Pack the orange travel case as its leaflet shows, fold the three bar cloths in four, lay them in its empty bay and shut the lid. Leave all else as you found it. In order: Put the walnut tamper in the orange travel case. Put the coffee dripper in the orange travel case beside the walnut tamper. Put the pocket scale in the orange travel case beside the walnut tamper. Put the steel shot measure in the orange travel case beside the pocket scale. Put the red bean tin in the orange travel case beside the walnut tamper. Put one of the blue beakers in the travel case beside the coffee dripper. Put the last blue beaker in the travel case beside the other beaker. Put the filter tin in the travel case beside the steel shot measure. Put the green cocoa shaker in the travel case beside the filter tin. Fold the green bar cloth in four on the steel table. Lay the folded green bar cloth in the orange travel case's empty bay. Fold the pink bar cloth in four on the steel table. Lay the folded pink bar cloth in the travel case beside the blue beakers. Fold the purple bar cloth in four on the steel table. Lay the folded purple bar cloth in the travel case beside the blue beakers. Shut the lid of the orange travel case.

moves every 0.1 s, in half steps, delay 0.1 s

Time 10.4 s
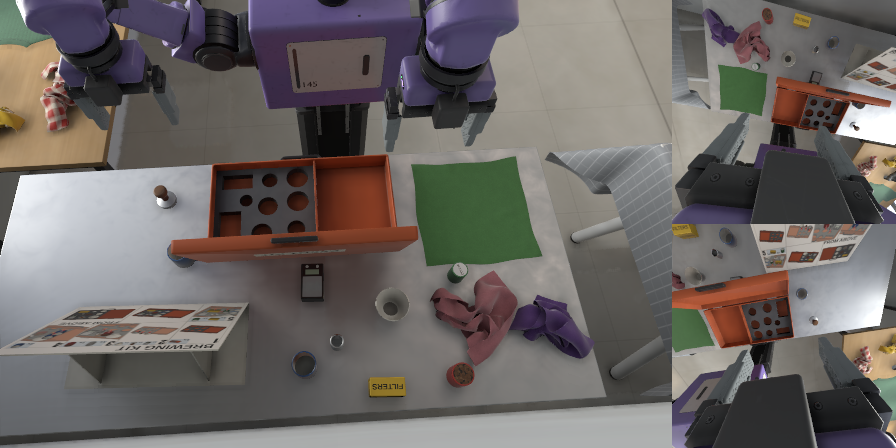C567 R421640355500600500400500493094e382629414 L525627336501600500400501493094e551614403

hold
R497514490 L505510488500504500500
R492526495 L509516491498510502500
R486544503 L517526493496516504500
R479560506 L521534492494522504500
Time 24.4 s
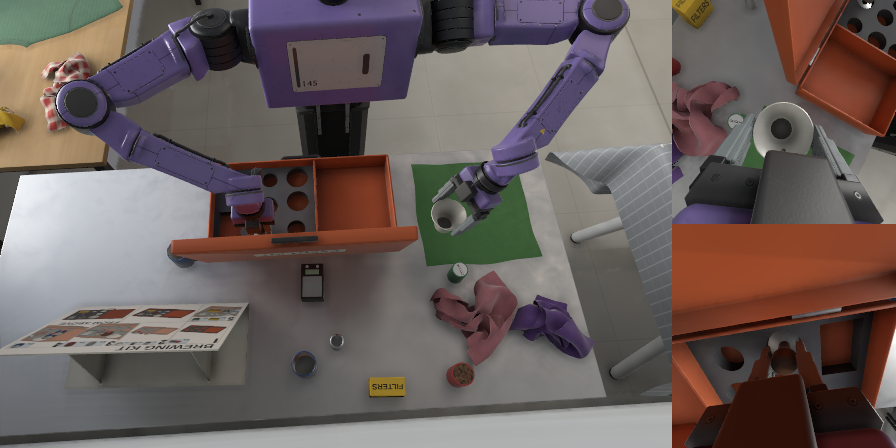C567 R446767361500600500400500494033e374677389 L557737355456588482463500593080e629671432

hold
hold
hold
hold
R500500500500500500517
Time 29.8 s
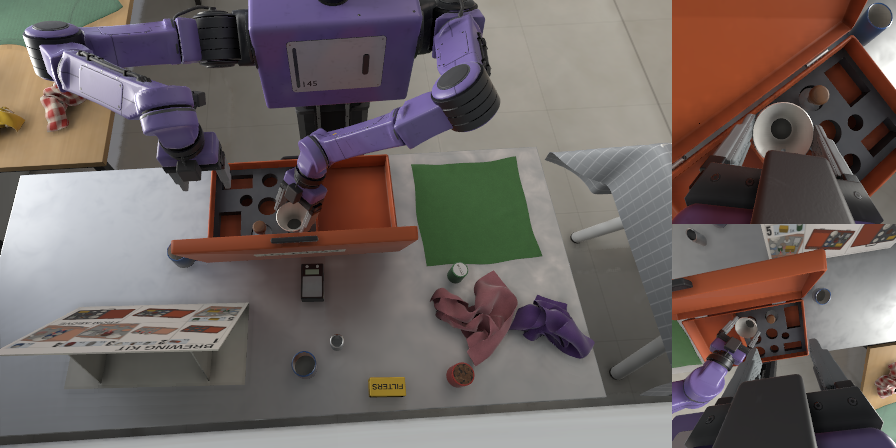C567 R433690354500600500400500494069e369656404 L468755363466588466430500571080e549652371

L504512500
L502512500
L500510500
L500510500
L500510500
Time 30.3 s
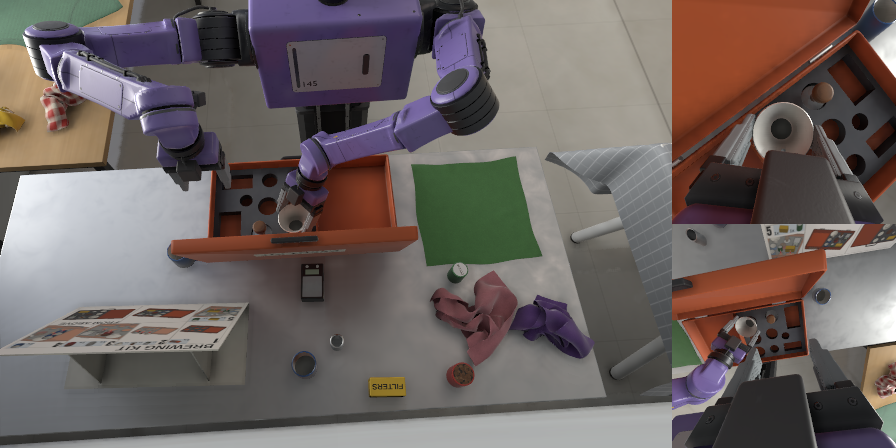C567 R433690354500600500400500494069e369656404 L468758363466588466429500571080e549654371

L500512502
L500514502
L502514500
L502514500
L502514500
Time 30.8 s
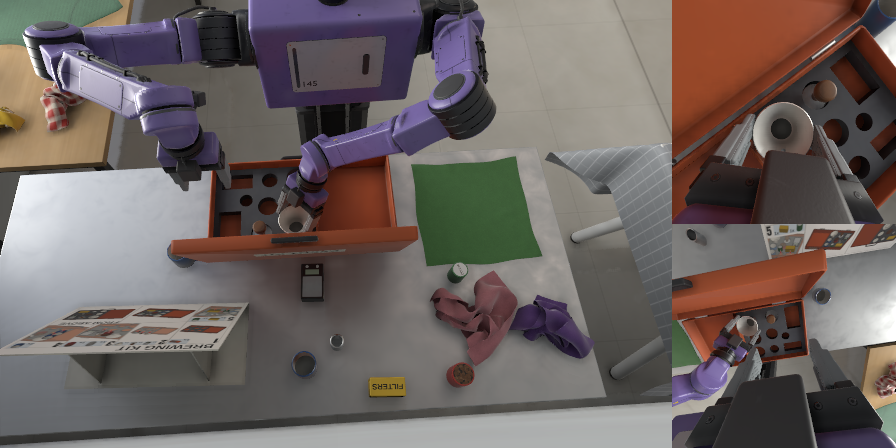C567 R433690354500600500400500494069e369656404 L468761363466588466430500571080e548656370

L500514500
L500514500
L500512500
L500510502
L500510502
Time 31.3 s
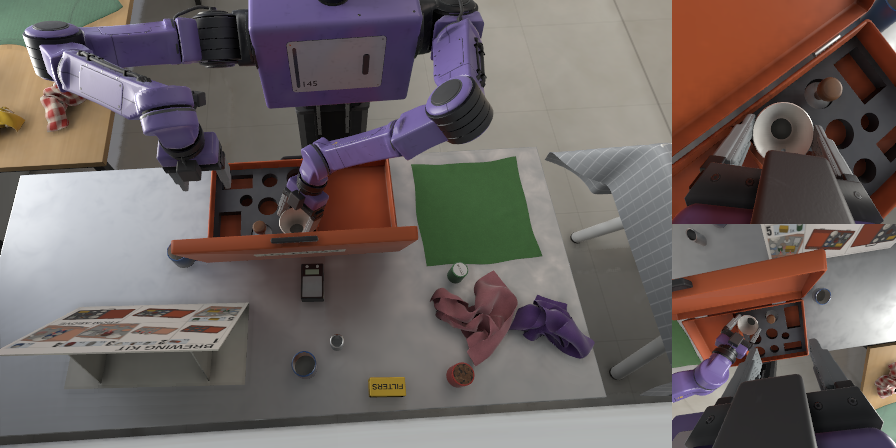C567 R433690354500600500400500494069e369656404 L468764363466588466430500571080e548659369

L500510500
L502508500
L502498500
hold
hold
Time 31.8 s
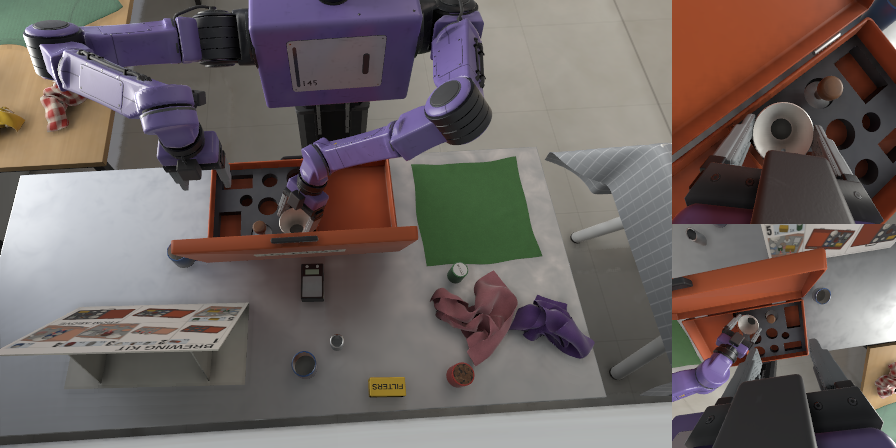C567 R433690354500600500400500494069e369656404 L468764363466588466430500571080e548659369

hold
hold
hold
L500500500500500500510
L500500500502500500508
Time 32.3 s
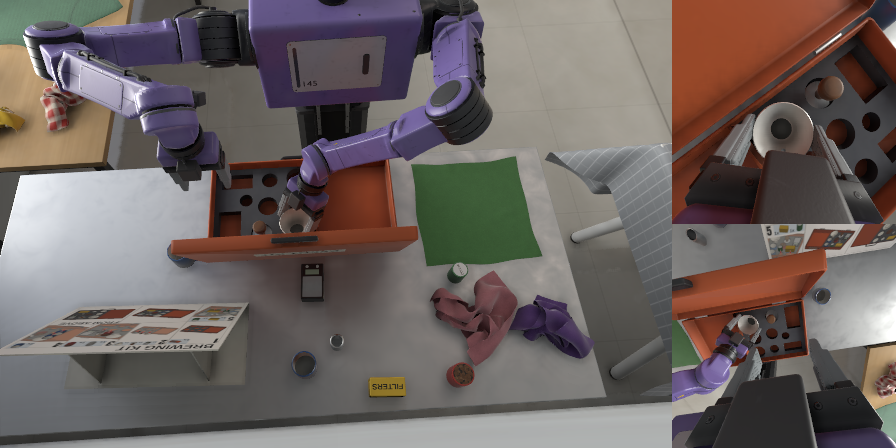C567 R433690354500600500400500494069e369656404 L468764363466588466430500571090e548659369

hold
hold
L500500500
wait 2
L504488504
L509476509498500500497
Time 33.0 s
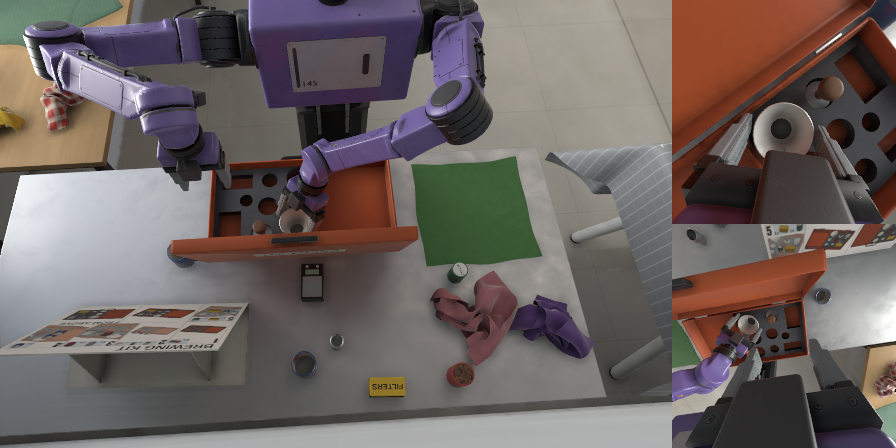C567 R433690354500600500400500494069e369656404 L468764363466588467430500571088e548659369

L519462511498504502500
L531454514498508504496
L545448513496514506500
L559446513496518506497
L570452507495526508500
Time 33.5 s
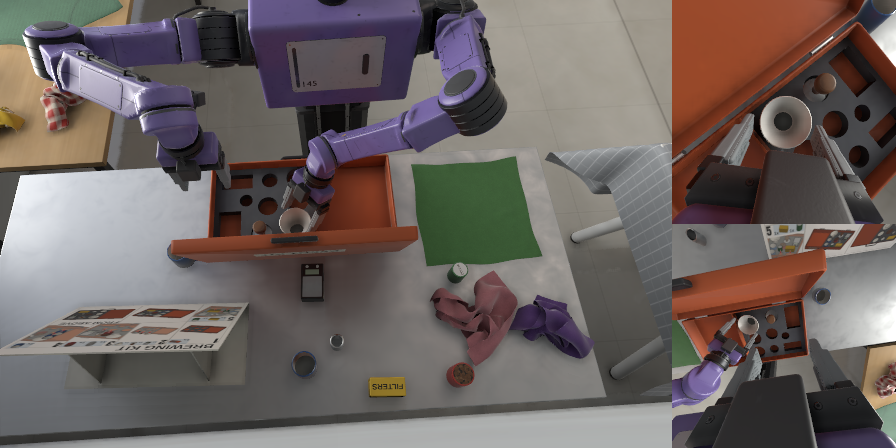C567 R433690354500600500400500494069e369656404 L473756365463587467433499574079e557651371

L578460502495532508496
L584468498495536510500
L588472499493540510497
L588474499493540512500
L588476499493542512497
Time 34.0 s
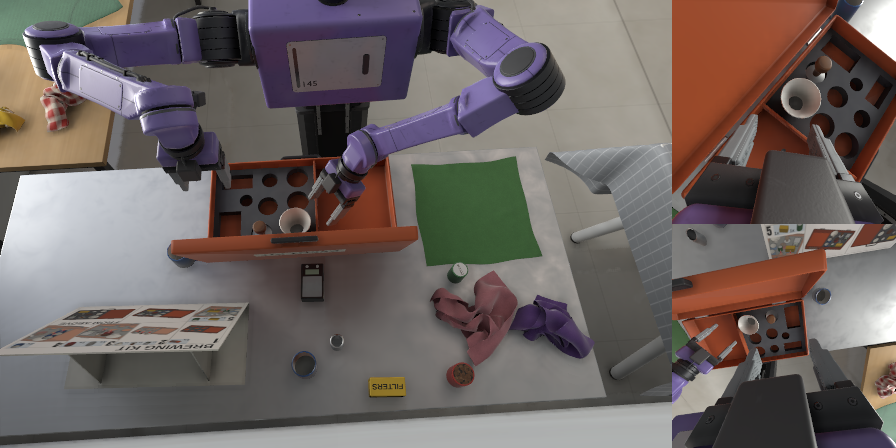C567 R433690354500600500400500494069e369656404 L490748366451583474452499588073e582645379

L587476497495540512500
L587474497495538512500
L585472496497534516500
L581472496498528520497e533456561
L577472494502522524500
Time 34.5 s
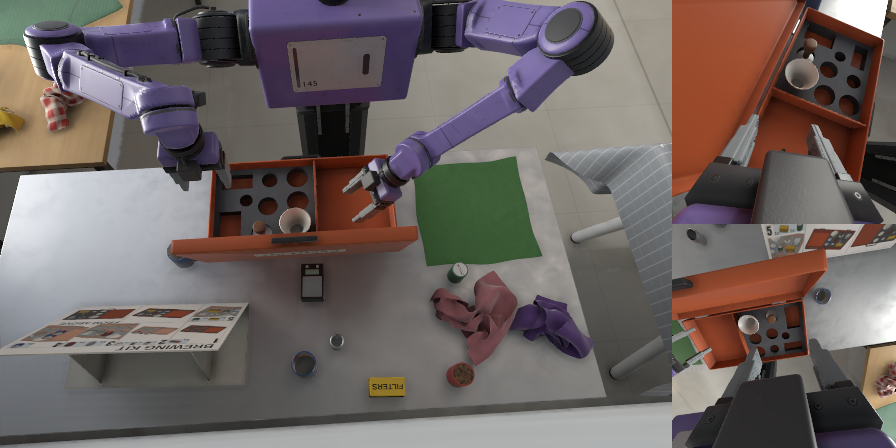C567 R433690354500600500400500494069e369656404 L507742366437577486478499598066e595636393

L573470490506516531500e517472541
L569470487507510535500e518484533
L567468487509504537496e520496526
L565466487511500539500e521504518
L565466487513500541500e521510510
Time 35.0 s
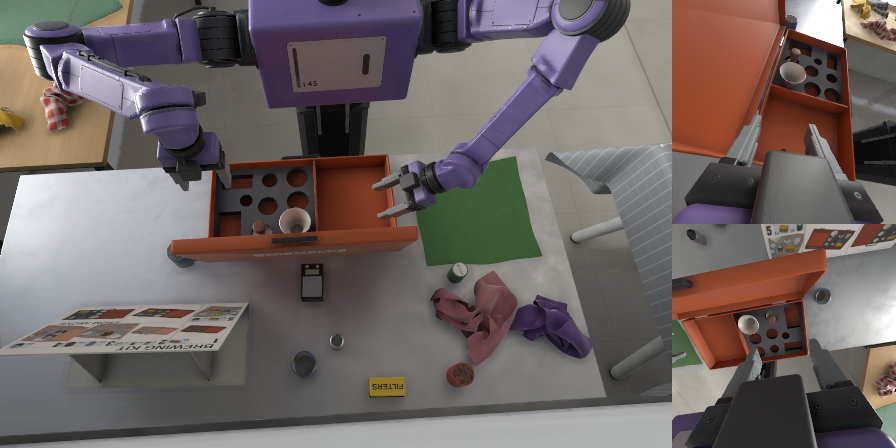C567 R433690354500600500400500494069e369656404 L522736365420560495488492599063e599633400

L565466489513500541500e518516503
L563466487513500541500e518520497
L562464483511500539500e515522493
L558466476511500537497e509524485
L551468464510500533500e494522473
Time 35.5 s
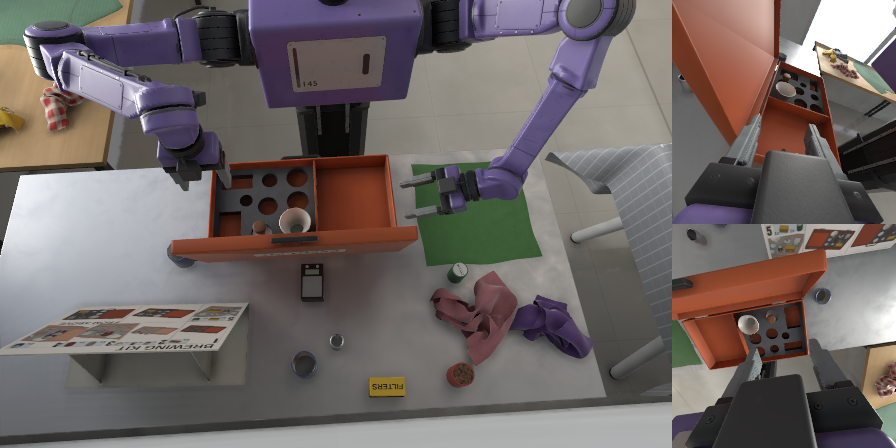C567 R433690354500600500400500494069e369656404 L535729362407536499492481598063e603637400

L544470449508500527500e477520460
L531474430506500521500e466518451
L522476415505500514500
L511480411
L506484416
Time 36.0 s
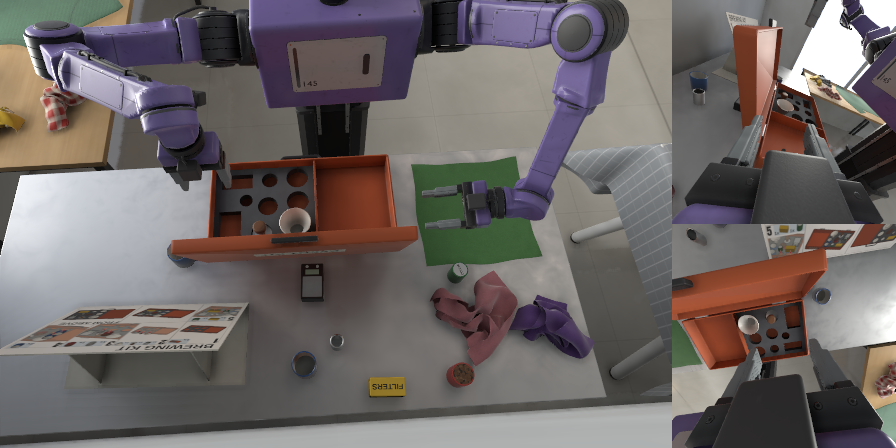C567 R433690354500600500400500494069e369656404 L543723350402520500495476597060e598641391

L503490432
L502492448
L500496468
hold
hold
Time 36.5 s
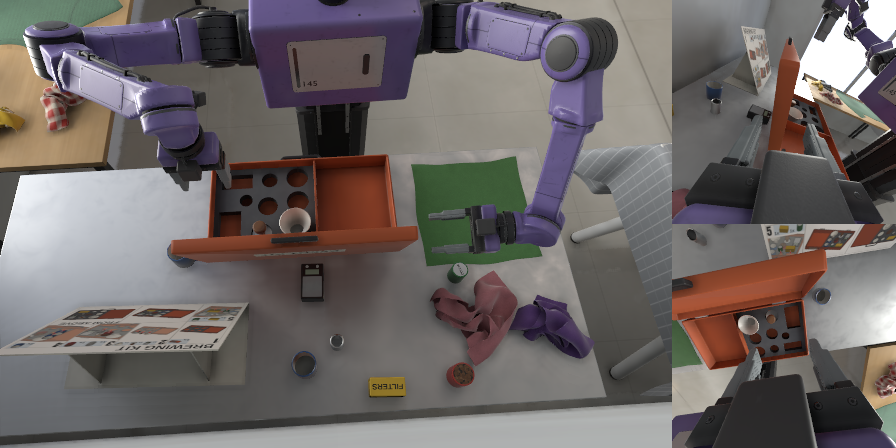C567 R433690354500600500400500494069e369656404 L544721337402519501496475597060e595644387

hold
hold
L494500502500500500495
L486502501
L476504500500500500495
L466506501500500500495
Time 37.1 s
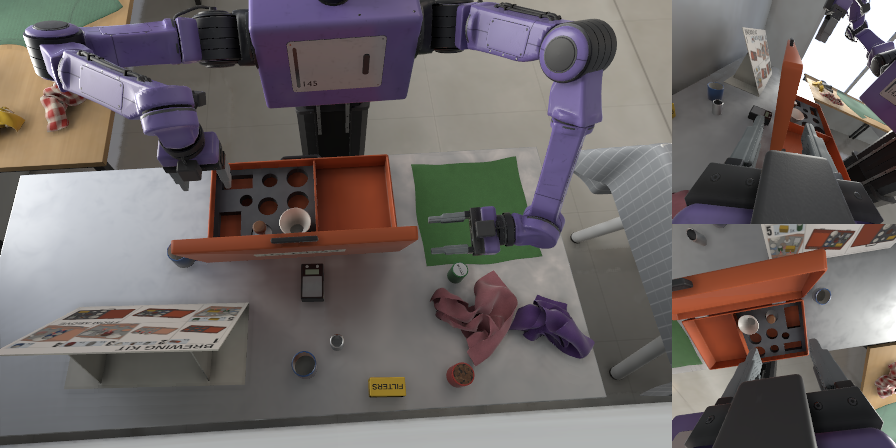C567 R433690354500600500400500494069e369656404 L543722337402519500496475597051e594644387

L456508501500500500495
L448510502500500500495
L444510502500500500495
L442510502500500500495
L446510502500500500495
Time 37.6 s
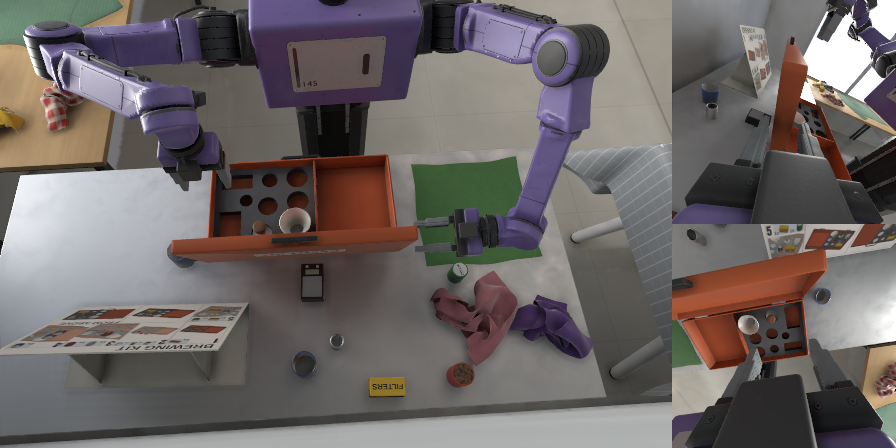C567 R433690354500600500400500494069e369656404 L533723337402519500496475597040e590644384

L454510502500500500495e487506489
L466508501500500500497
L474504500
L484502501
hold
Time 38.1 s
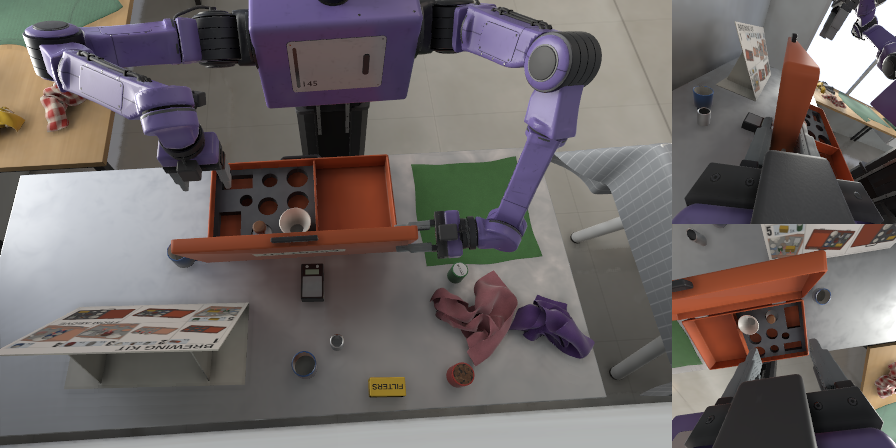C567 R433690354500600500400500494069e369656404 L525725337402519501496475597034e588645382

hold
hold
hold
L500498506496500500500
L499496510492500499500
L499494514490500499500
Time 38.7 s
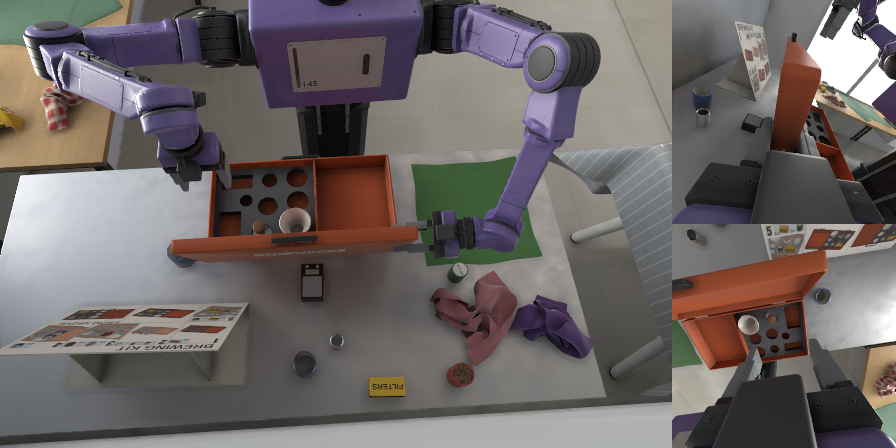C567 R433690353500600500400500494069e369656404 L524725337402519500496477597034e588644382

L499494516490500499500
L499494518490500499500
L499496518490500501500
L499496516490500501500
L499496516490500499500
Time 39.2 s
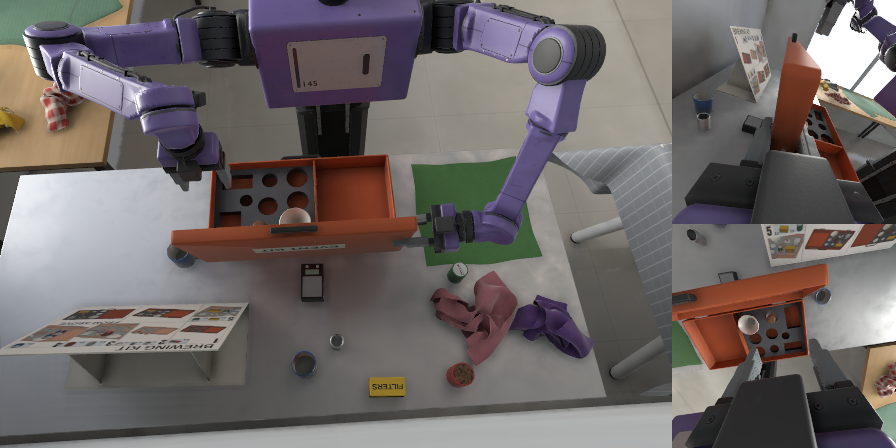C567 R433690354500600500400500494069e369656404 L524724340402519499495484599034e590643384

L499496516490500499500
L499496516488500499500
L499496516488500499500
L499496516488500499500
L499496516490500499500
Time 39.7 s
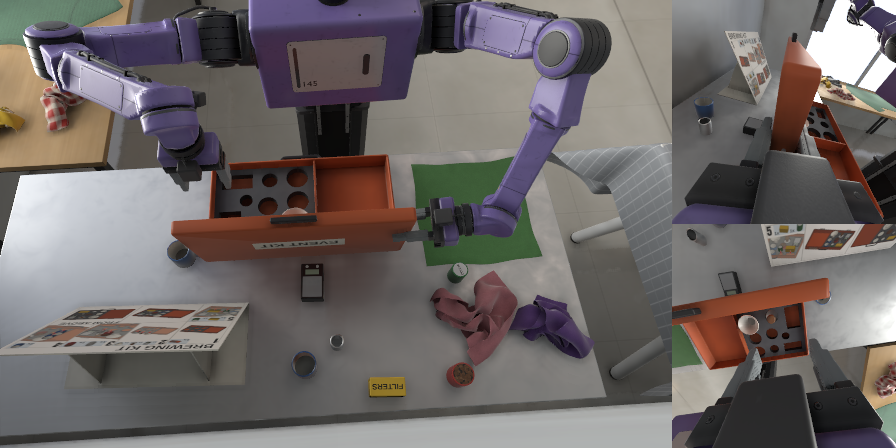C567 R433690354500600500400500494069e369656404 L524724343402520497495491600034e592641387

L499498516490500499500
L499498516490500501500
L499498516490500501500
L499498516490500499500
L499498516490500499500
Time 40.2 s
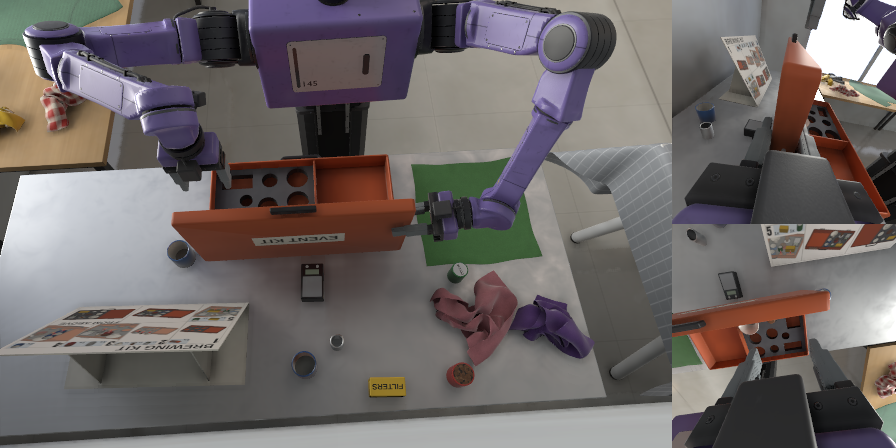C567 R433690354500600500400500494069e369656404 L524723346402519496495498600034e594640389

L499498516490500499500
L499498516490500499500
L499498516490500499500
L499500516490500499500
L499500516488500501500
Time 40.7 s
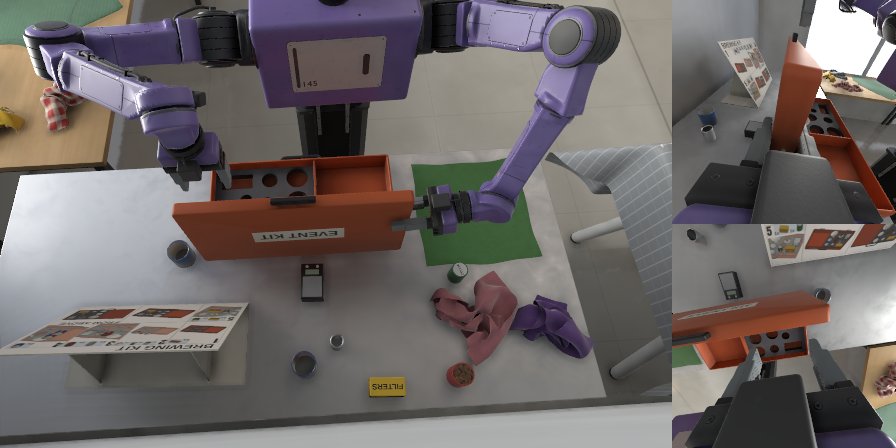C567 R433690354500600500400500494069e369656404 L524723349402520494495505600034e596639391

L499500516488500499500
L499500516490500499500
L501500516490500499500
L499500516490500499500
L499500516490500499500
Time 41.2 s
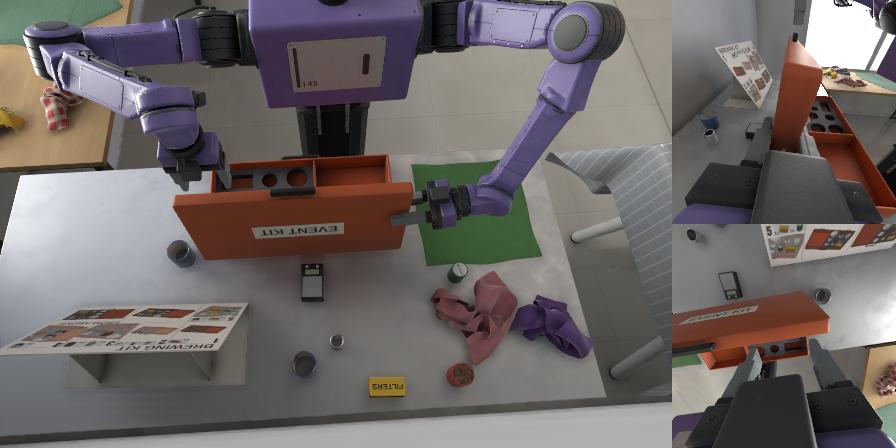C567 R433690354500600500400500494069e369656404 L524723352402520493495513599034e598639393

L499500516490500501500
L501500516490500501500
L501500514490500499500
L501500516490500499500
L501502516490500499500
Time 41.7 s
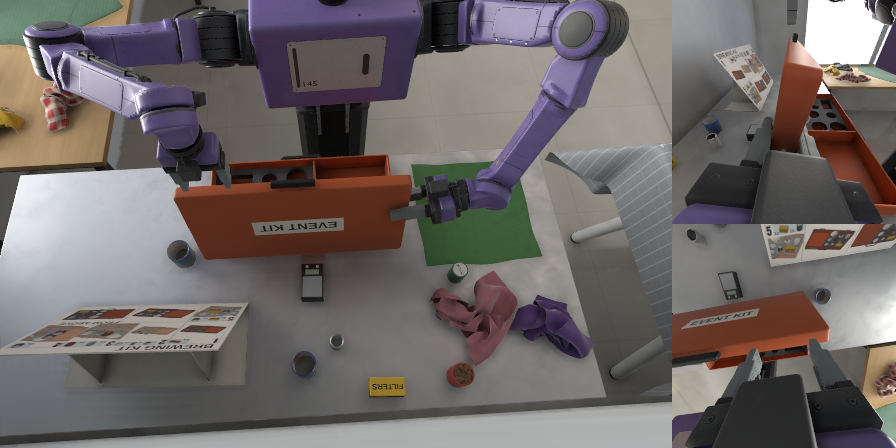C567 R433690354500600500400500494069e369656404 L523723355402519491495520598034e600640395

L499502516488500499500
L499502514488500499500
L499502514490500499500
L499502514490500501500
L501502516490500501500
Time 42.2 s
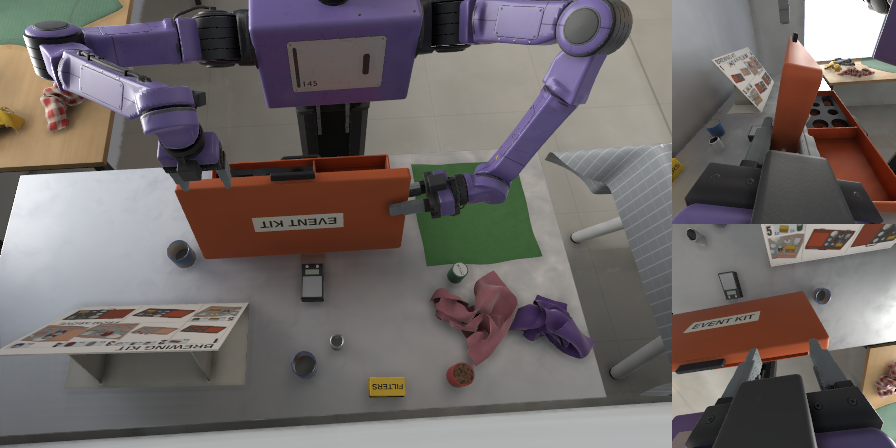C567 R433690354500600500400500494069e369656404 L523724358402519490495527596034e603640397

L501502516490500501500
L501504516490500499500e517508513
L499504514490500499500
L499504514490500499500
L499504514490500499500
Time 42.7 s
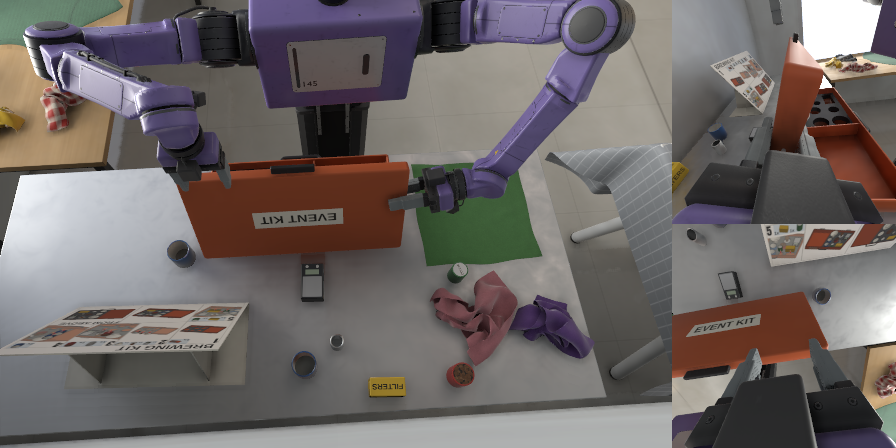C567 R433690354500600500400500494069e369656404 L523724362402518489495534594034e606642399

L501504514490500499500
L501504514488500499500
L501504514490500499500
L499504514490500499500
L499504514490500499500
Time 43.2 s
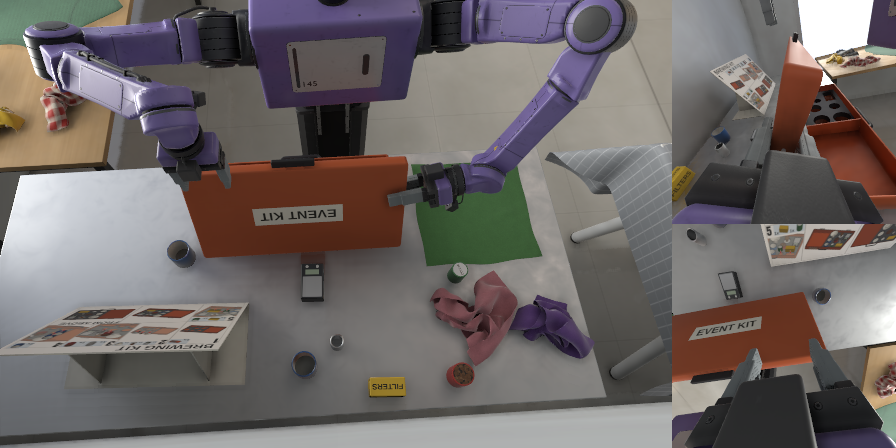C567 R433690354500600500400500494069e369656404 L523725364402518487496541591034e608643401

L499506514490500501500
L499506514490500501500
L501506514490500499500
L501504514488500499500
L501504514488500499500
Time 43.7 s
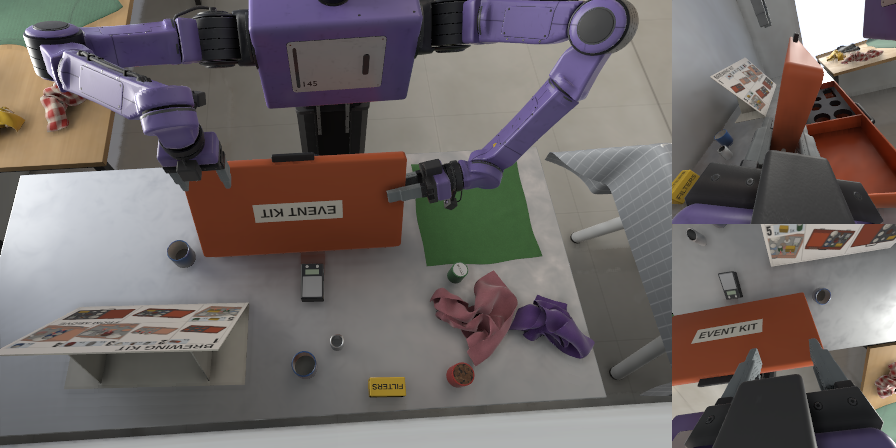C567 R433690354500600500400500494069e369656404 L523726367403517486496548588034e611645403

L499506514490500499500
L499506514490500499500
L499508514490500499500
L501508512490500499500
L501506512490500501500
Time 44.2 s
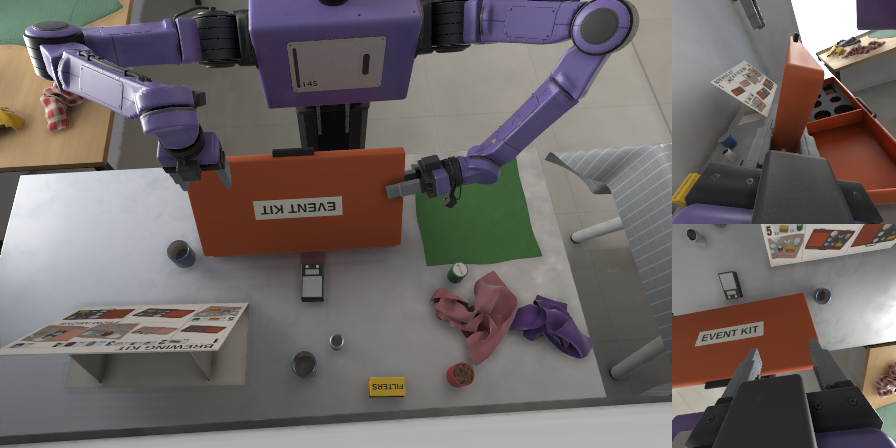C567 R433690354500600500400500494069e369656404 L523728370403517485496554584034e613648404

L501506512490500499500
L499506512490500499500
L499508512490500499500
L499508512490500499500
L499508512490500501500
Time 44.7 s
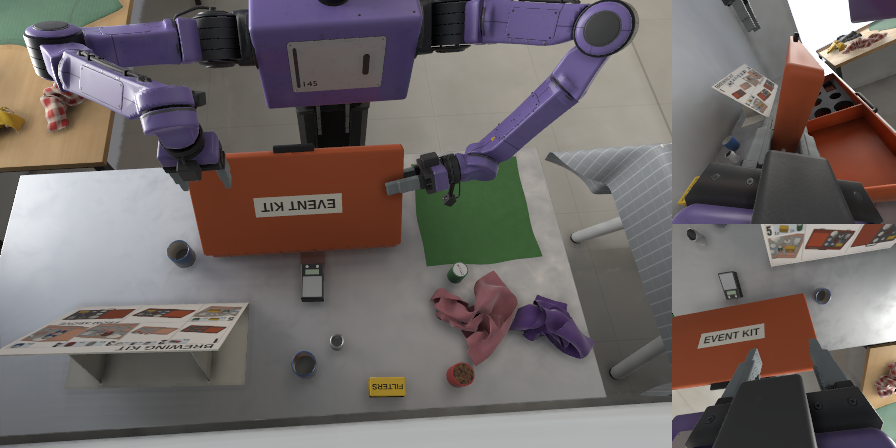C567 R433690354500600500400500494069e369656404 L523729372403516483496560580034e615650406

L499508512490500501500
L499508512490500499500
L501508512490500499500
L501508512490500499500
L501508512490500499500
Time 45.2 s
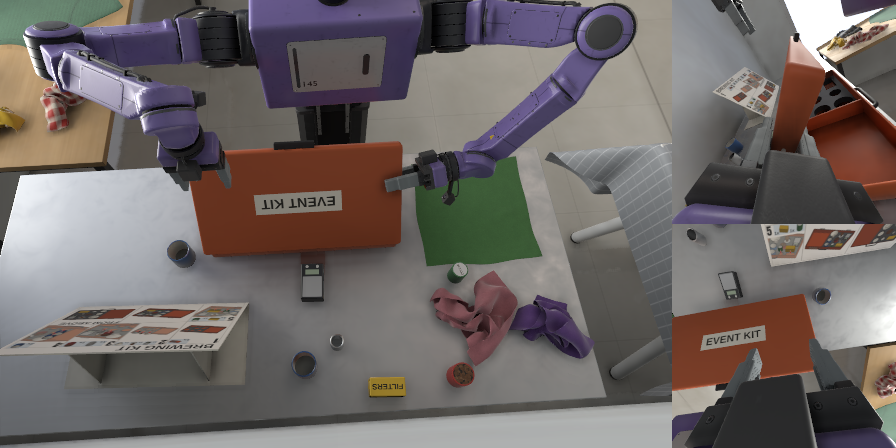C567 R433690354500600500400500494069e369656404 L522731375403515482496566575034e618654408

L499508512490500499500
L499510512490500499500
L499510512490500499500
L499510512490500499500
L499508512490500499500
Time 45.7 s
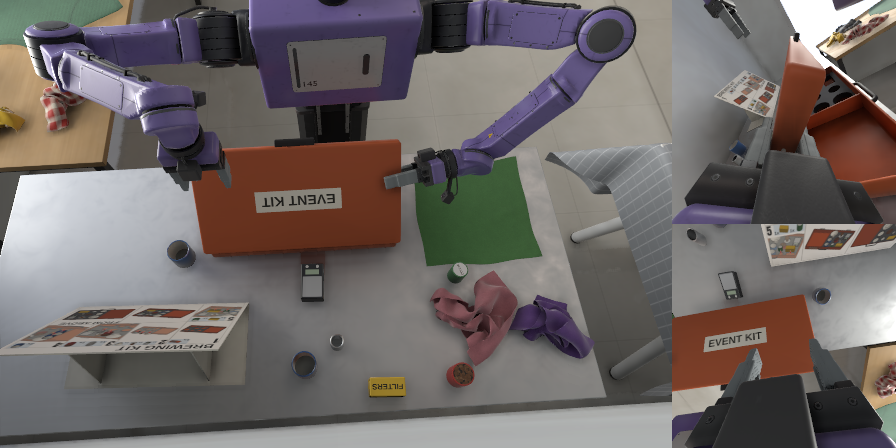C567 R433690354500600500400500494069e369656404 L522733377403514481497571570034e620657410

L499508512490500499500
L501508510490500499500e513524517
L501510510490500501500e515522515
L501510510490500501500
hold
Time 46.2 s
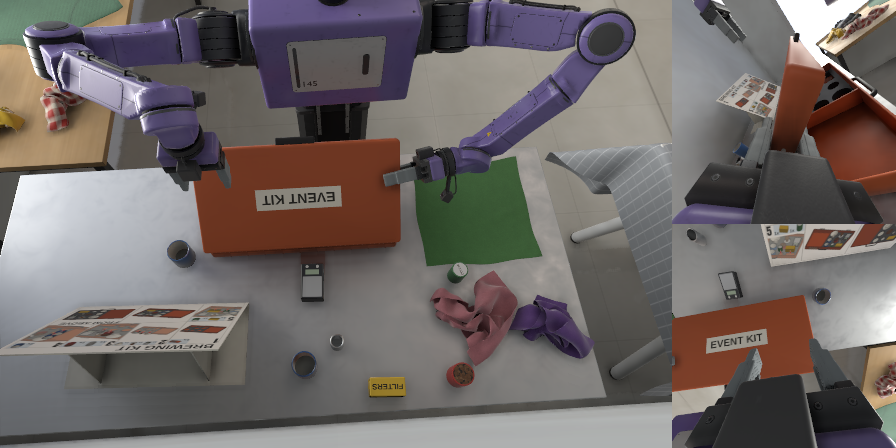C567 R433690354500600500400500494069e369656404 L522735380403513480497576565034e622661412

hold
hold
R511506493
R521514486
R538526475
R551536468500502500500
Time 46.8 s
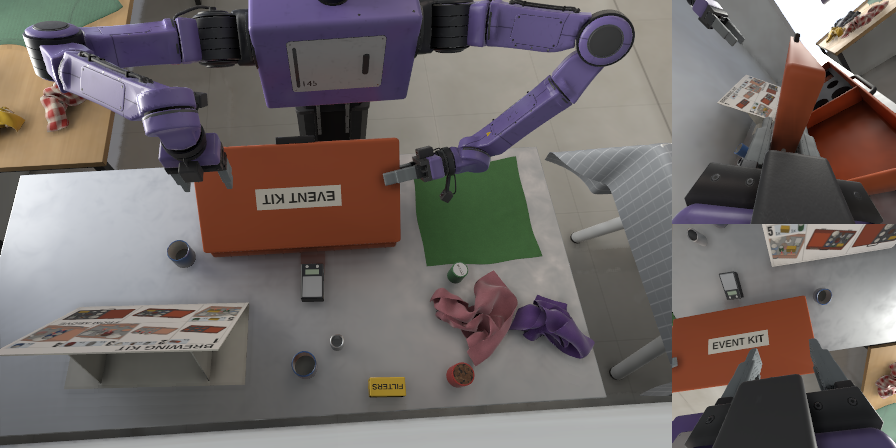C567 R435692352500600500400500494069e371655402 L522735380403512480497577564034e622662413

R567546457
R580554448
R591560443498502500500e561488416
R593564441498504500500e567496415
R593568443e569506417
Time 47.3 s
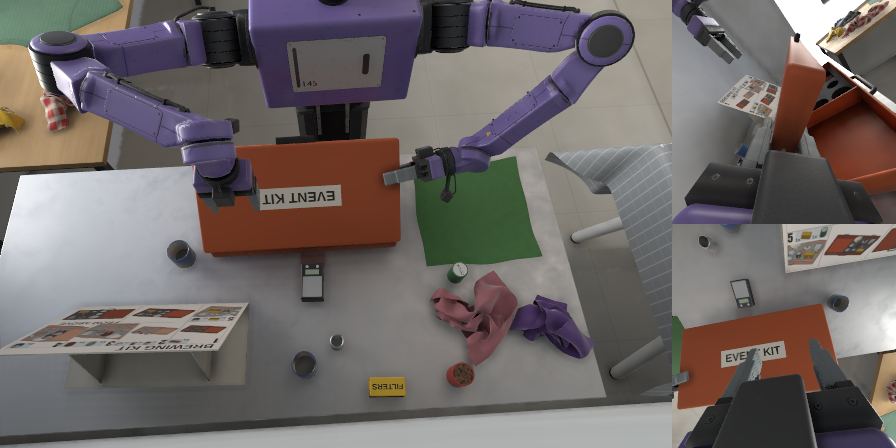C567 R450701343499600500400499496069e382651387 L522735380403512480496577564034e623662413

R588572445
R582580450498502498500
R574586455
R565596463e556540444
R559604468498500498503e552546450
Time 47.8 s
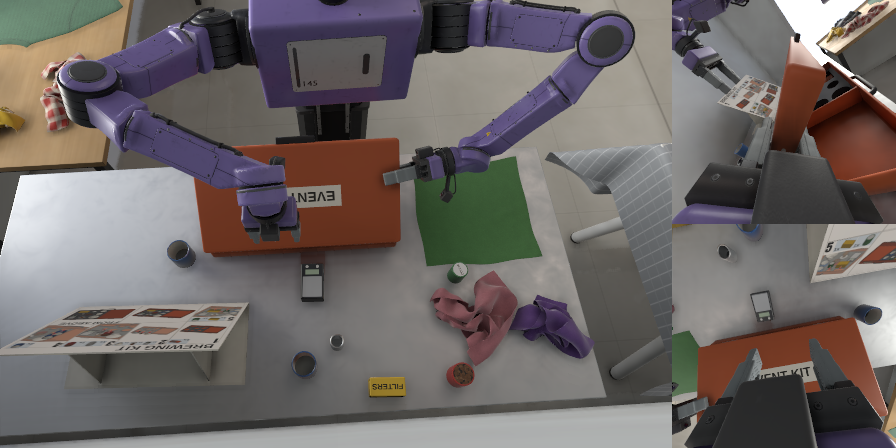C567 R467717333499600501400499497069e396654373 L522735380403512480496577564034e623662413

R550608476e548552455
R544608479498500498503e545552461
R535604485e536552469
R527598488e532550474
R519586491e523544482
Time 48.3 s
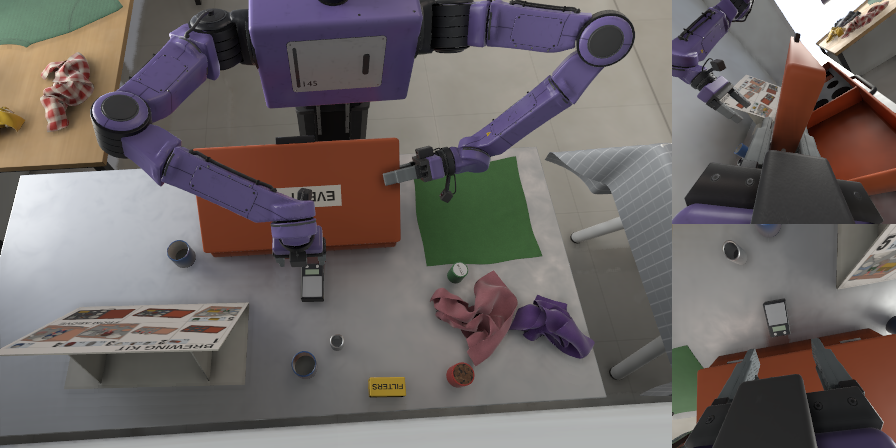C567 R477739329499600500400499497075e405665366 L522735380403512480496577564034e623662413

R511570493e517536487
R506552496e513528491
R502536498500500500500e506522494
R500522500e502510498
Re502508498
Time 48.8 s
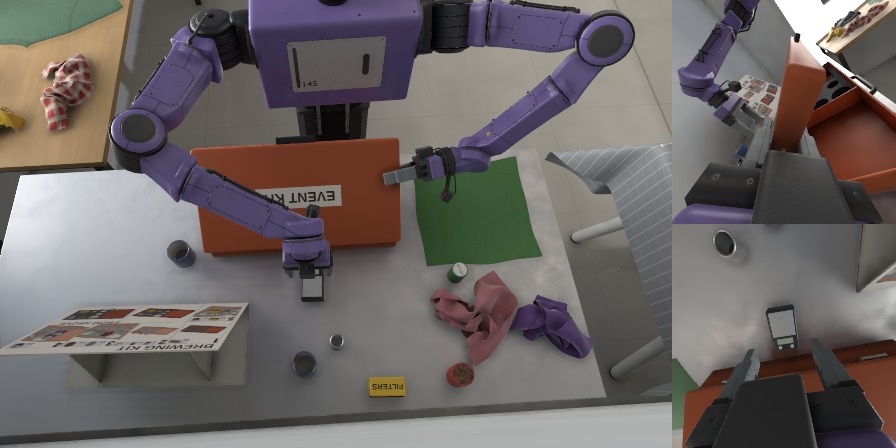C567 R479751328500600500400500497075e407671364 L522735380403512480497577564034e623662413

hold
hold
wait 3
R500500498
hold
hold
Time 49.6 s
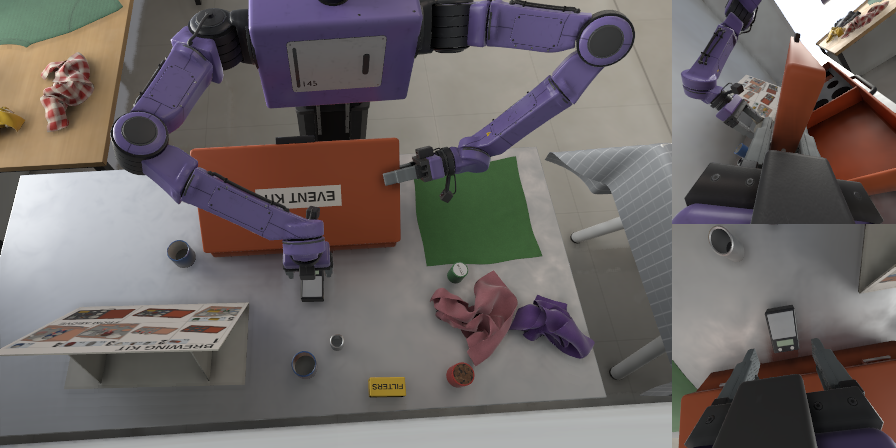C567 R478752328500600500400500497075e407671364 L522735380403512480497577564034e623662413

hold
R500506500500500500497
R500514500500502500495
R500524502
R500534502
R500544502500502500500
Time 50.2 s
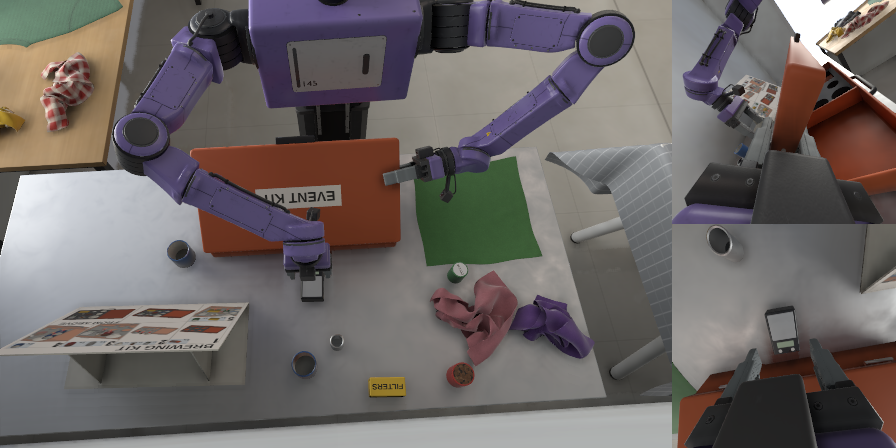C567 R479754328500600500400500498070e408672363 L522735380403512480496577564034e623662413

R500552502
R502554502500502500500
R500554502500502500497e506534498
R500550500
R500546500
